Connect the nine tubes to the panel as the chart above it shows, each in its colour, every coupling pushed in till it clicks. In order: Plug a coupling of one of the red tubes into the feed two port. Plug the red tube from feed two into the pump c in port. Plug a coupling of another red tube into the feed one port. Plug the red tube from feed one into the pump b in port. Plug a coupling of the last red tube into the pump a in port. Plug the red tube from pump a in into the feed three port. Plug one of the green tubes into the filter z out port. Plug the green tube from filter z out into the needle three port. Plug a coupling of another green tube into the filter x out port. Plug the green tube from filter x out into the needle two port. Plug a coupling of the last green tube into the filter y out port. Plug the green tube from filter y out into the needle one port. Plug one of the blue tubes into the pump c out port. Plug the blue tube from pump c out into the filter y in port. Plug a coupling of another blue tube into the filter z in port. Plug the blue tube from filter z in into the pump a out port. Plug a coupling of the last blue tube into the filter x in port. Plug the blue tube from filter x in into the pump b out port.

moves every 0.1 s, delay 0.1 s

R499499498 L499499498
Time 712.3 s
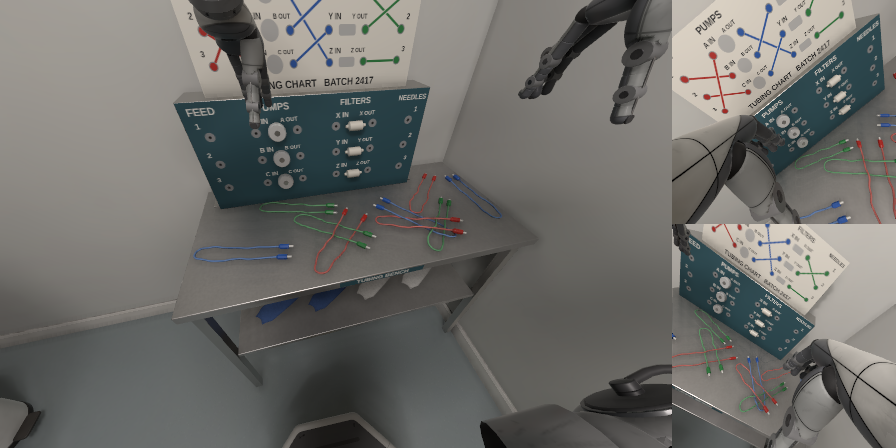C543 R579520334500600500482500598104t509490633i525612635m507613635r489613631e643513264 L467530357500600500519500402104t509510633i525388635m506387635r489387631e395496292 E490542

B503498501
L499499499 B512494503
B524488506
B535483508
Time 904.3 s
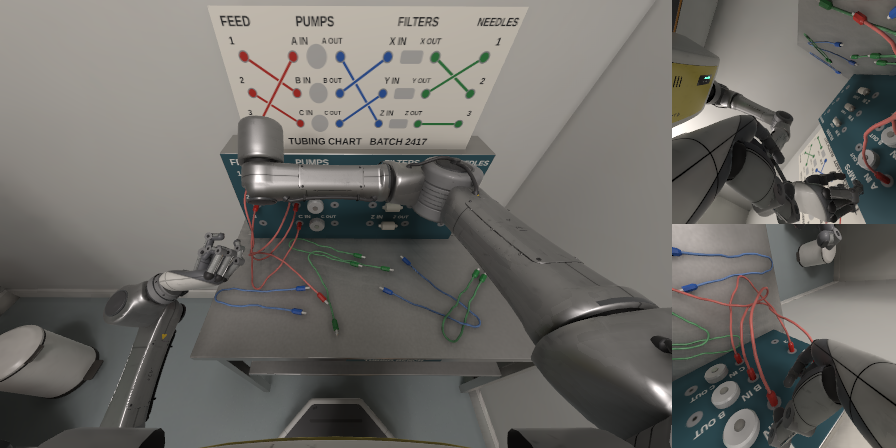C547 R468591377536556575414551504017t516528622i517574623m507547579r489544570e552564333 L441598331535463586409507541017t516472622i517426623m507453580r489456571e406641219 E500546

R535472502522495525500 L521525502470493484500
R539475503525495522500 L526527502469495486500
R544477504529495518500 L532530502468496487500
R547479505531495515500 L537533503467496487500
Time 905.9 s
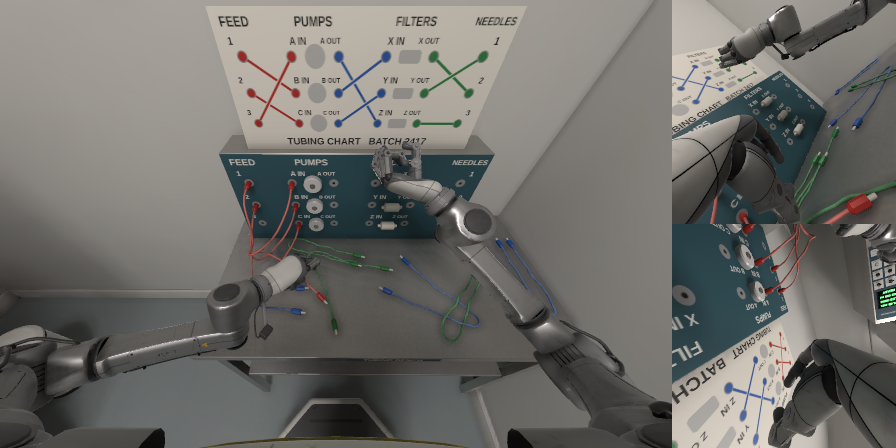C546 R537560368484441579402520495017t516528622i517574623m507547580r489543571e615623273 L482642335530584546432552448017t516472622i517426623m507453580r489456571e369609263 E500546

R555501469521494474500 L502512505465500498500
R551505467518493471500 L496510506464500499500
R548508467516492470500 L492510505465501500500
R546511467514492469500 L492513505469501500500
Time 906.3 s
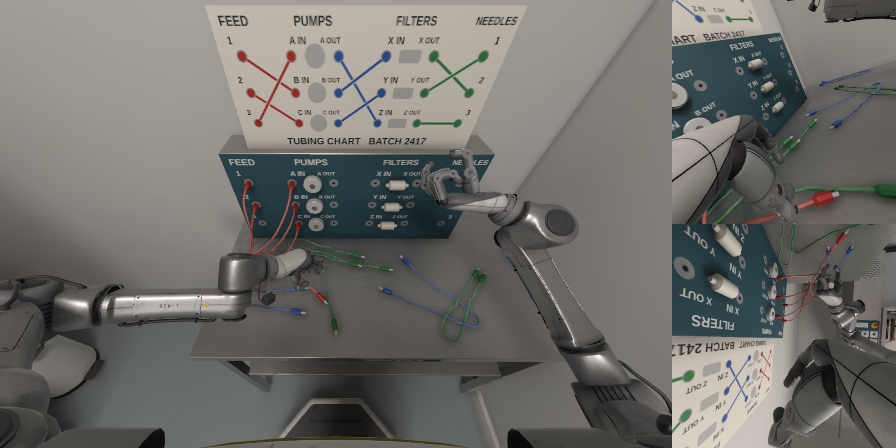C547 R557561354452434558418556496017t516528622i517574623m507547580r489543571e622624256 L483649335533595500434523429017t516472622i517426623m507453580r489456571e369592284 E500546

R544516467511492468500 L493519504476500500500
R543522468508491467500 L495521503485500500500
R541528468506491466500 L497519501493500501500
R539531469504491467500 L499513499
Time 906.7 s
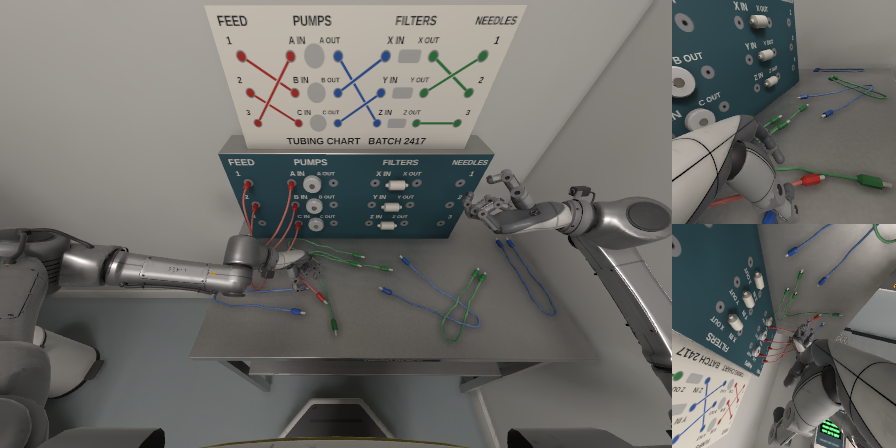C547 R575570340420457542452588498017t516528622i517574623m507547580r489543571e639608244 L480657336533590471433501425017t516472622i517426623m507453580r489456571e373576298 E500546

R537531470502492467500 L499506499
R532526474502493471500
R522519481501495479500
R513512489500496487500
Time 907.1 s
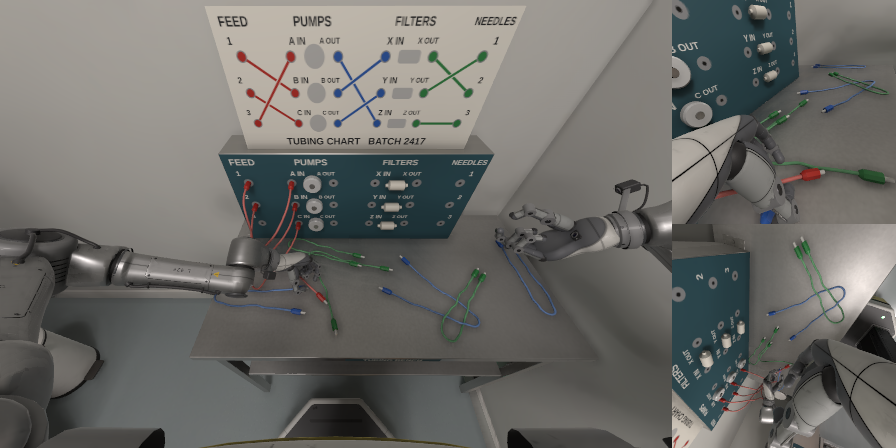C546 R589584329406493532492600500017t516528622i517574623m507547580r489543571e649592233 L480660336532590471433500425017t516472622i517426623m507453580r489456571e374577299 E500546

R505505495
hold
hold
hold
hold
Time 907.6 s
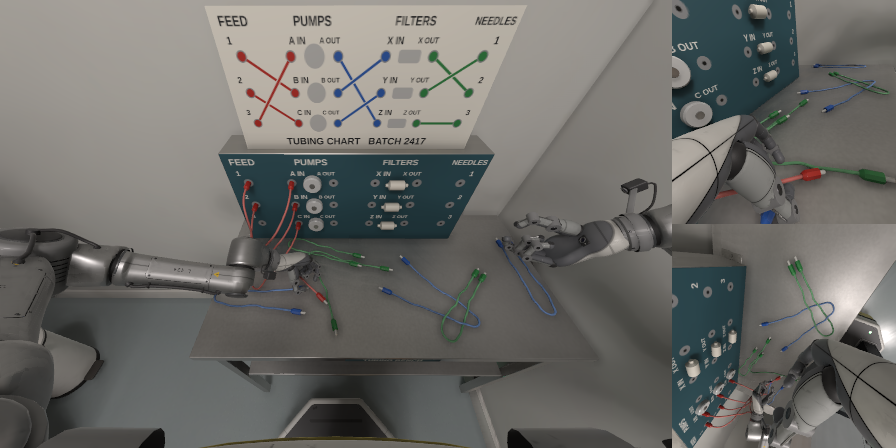C547 R591587327405500530500600499017t516528622i517574623m507547580r489543571e650588230 L480660336532590471433500425017t516472622i517426623m507453580r489456571e374577299 E500546

hold
R498499498 L498500499
R497499498
hold
hold
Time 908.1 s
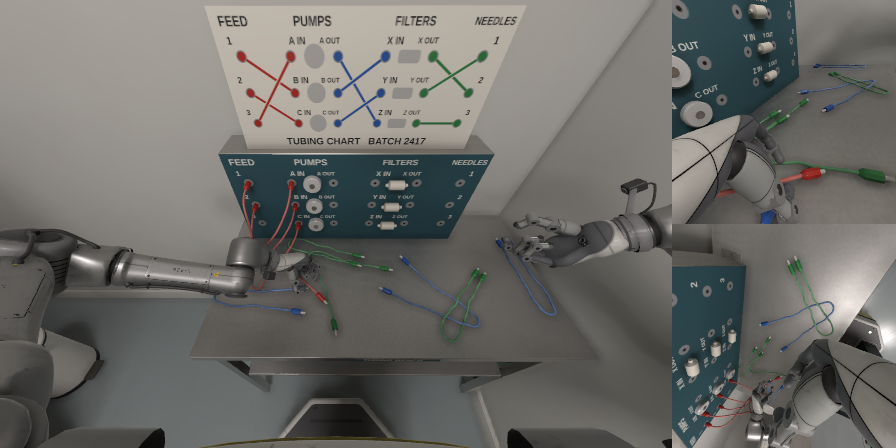C547 R590587327404500530500600499017t516528622i517574623m507547580r489543571e650588230 L480660336532590471433500425017t516472622i517426623m507453580r489456571e374577299 E500546

L499499499
hold
L503500496
L508502492500499500500
L514504488
L517506485500498499500
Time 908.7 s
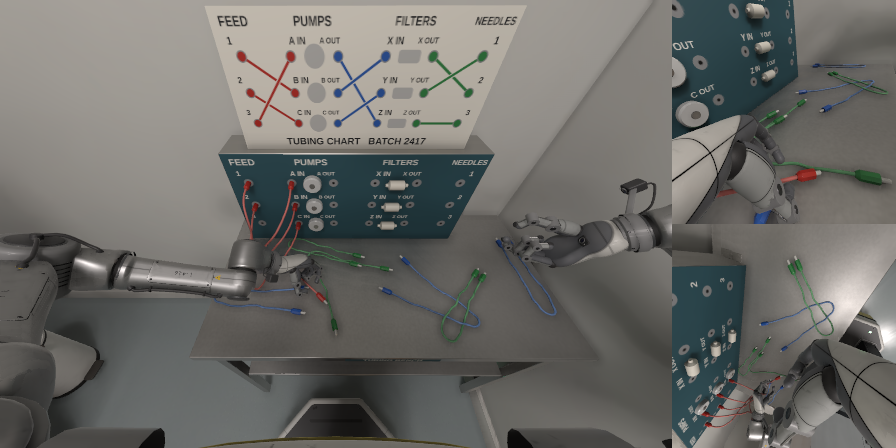C547 R590587327404500530500600499017t516528622i517574623m507547580r489543571e650588230 L482661334532590471434499425017t516472622i517426623m507453580r489456571e374579298 E500546

L515510486e507521496
L510512490e507517497
L504513496
L501512498
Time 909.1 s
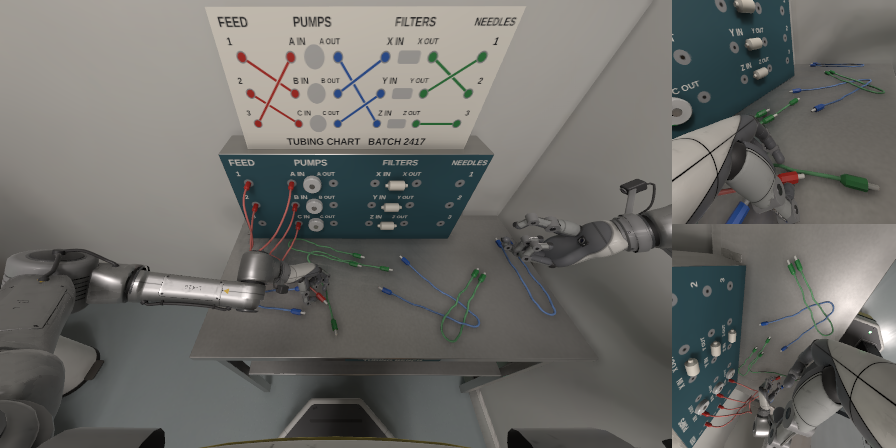C546 R590587327404500530500600499017t516528622i517574623m507547580r489543571e650588230 L488665330533590471435500424017t516472622i517426623m507453580r489456571e377588297 E500546

L499509499
L499506499
L499503499
hold
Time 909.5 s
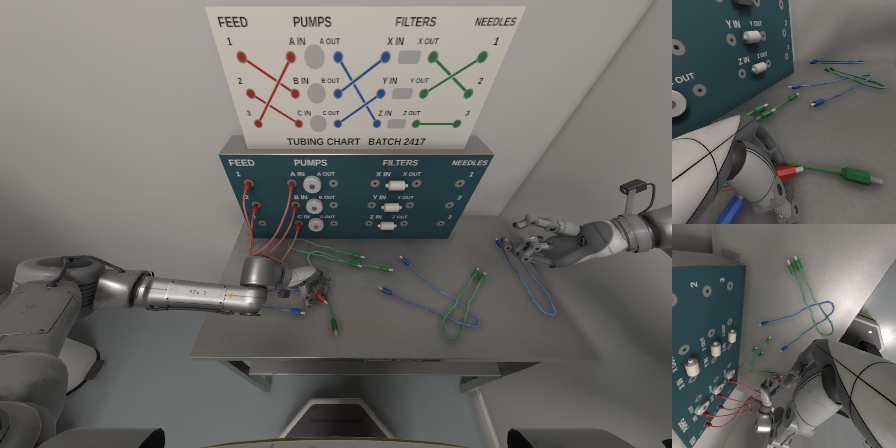C547 R590587327405500530500600499017t516528622i517574623m507547580r489543571e650588230 L488669330533590471435500424017t516472622i517426623m507453580r489456571e378592295 E500546

hold
hold
hold
L500499500t500499500i500501500
Lt501495500i501505500
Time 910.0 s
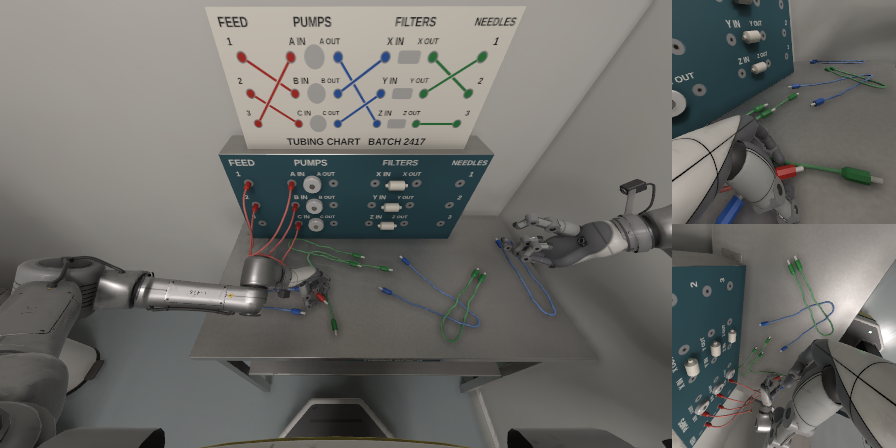C547 R590587327405500530500600499017t516528622i517574623m507547580r489543571e650588230 L488669330534590471435500424017t516472622i517426623m507453580r489456571e378592295 E500546

L500499501
Lt501495500i501505500
L500500500t501495500i500505500
Li500505500
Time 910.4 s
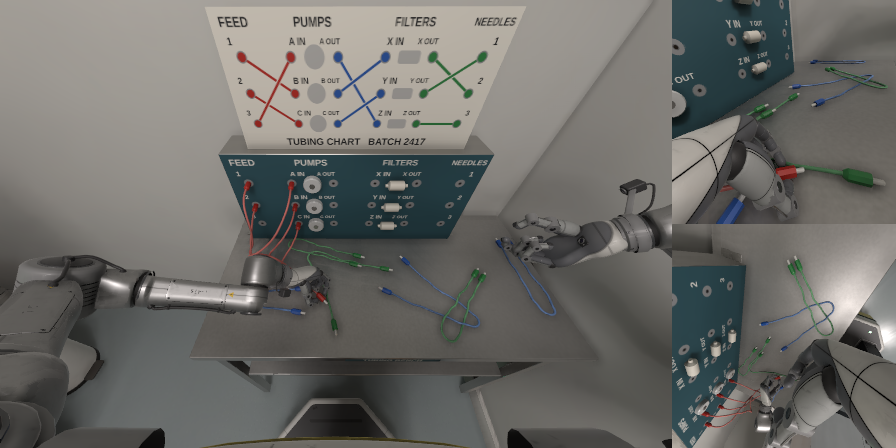C547 R590587327405500530500600499017t516528622i517574623m507547580r489543571e650588230 L488669330534590471435500424009t517468622i518431624m507453580r489456571e378592296 E500546

Lt500496500i500505500
Lt500496500i500502500
L499499499t500496499i501504498
Lt501488496i502512494m500500497r500500497
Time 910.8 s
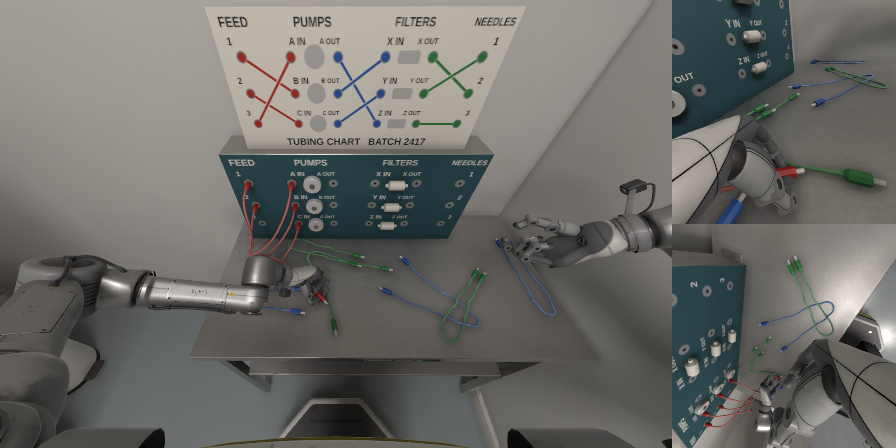C547 R590587327405500530500600499017t516528622i517574623m507547580r489543571e650588230 L489669330534590471435500424003t517463622i518435624m507453580r489456571e378592296 E500546

Lt502481492i504519489
Lt503477490i505522487m500500496r500500497
Lt503477489i505522487m500500497r500500497
Lt502479491i504520489m500500497r500500497
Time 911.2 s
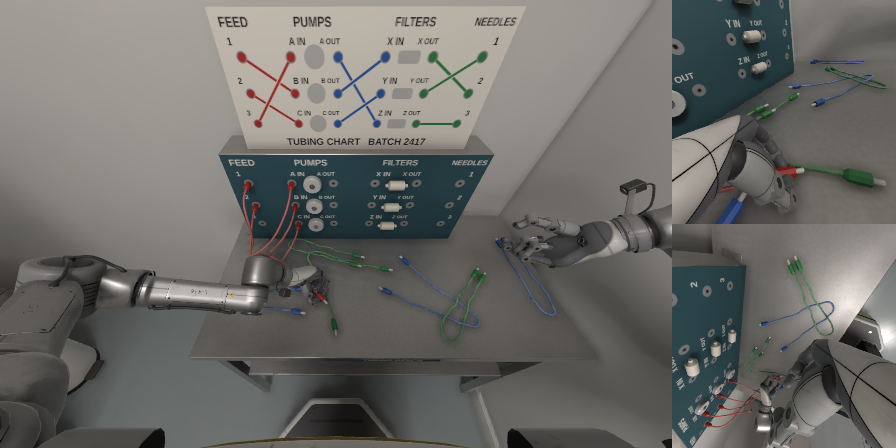C547 R590587327405500530500600499017t516528622i517574623m507547580r489543571e650588230 L489669330534590471435500424001t518462622i519437623m507453576r489456568e378592296 E500546

Lt501484494i503515493m500500497r500500497
L499496499t501489496i502511495m500500497r500499497
L499490499t501488496m500500497r500499497
L499480499t501488496m500500497r500499497
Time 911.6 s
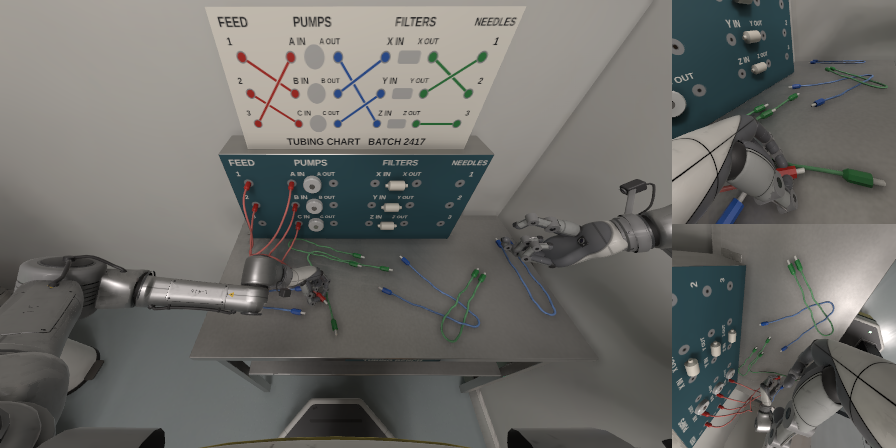C547 R590587327405500530500600499017t516528622i517574623m507547580r489543571e650588230 L489669330534590471435500424001t518462622i519437623m507453572r489456564e378592296 E500546

L500472498500498500500t501488495m500500497
L500469496501493500500t501488495m500499497r500499498
L499472493503488500500t501486495i502513494
L499481490506479499500t502484493i503515492r500499499
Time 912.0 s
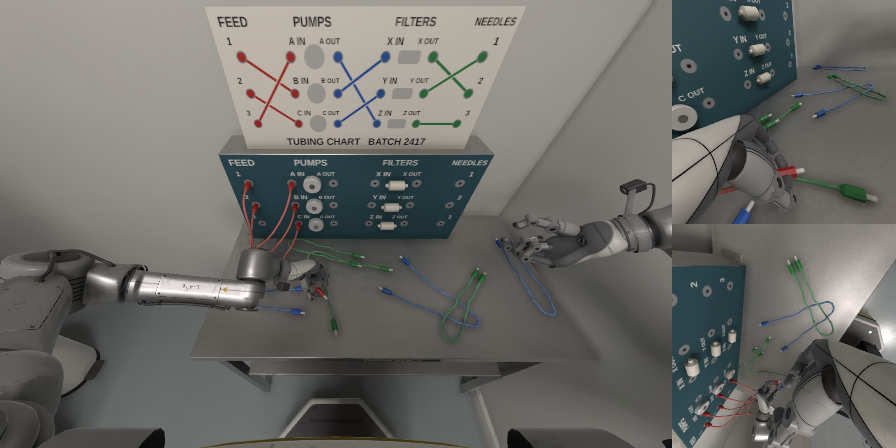C547 R590587327404500530500600499017t516528622i517574623m507547580r489543571e650588230 L489657330535590475440501420002t518462622i519437623m507452568r489455561e374590292 E500546

L498490488508472498500t502481492i504517491e500555453
L494493488508468496500t502479491i504520489e506559446
L489492490507467494500t503476489i505522487e510554444
L478488493505466491500t503475488i505523486e507542442
